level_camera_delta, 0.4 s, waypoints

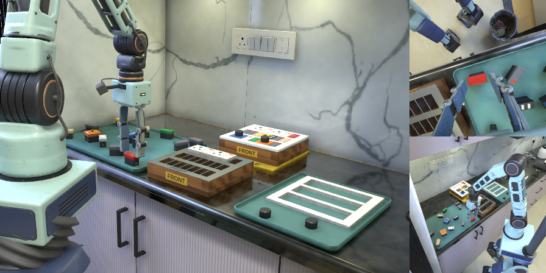R -186 367 1137, 0 100 0, -72 -1 69, 56. Base. Camera 421, 1 28 96, 100 -3 0

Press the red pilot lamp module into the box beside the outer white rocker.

R500506500500500500500
